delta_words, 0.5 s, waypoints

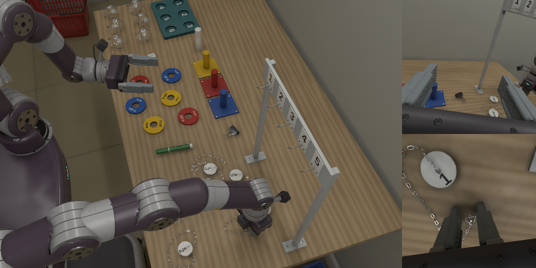R 116 1063 391, 1 100 1, 55 0 -83, 25. L -166 801 752, 100 7 -6, -6 -1 -100, 94. Camera 1875, -2 83 56, 100 3 0

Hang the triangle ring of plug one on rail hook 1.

R down 2 tipaway 0 close 6 L right 0
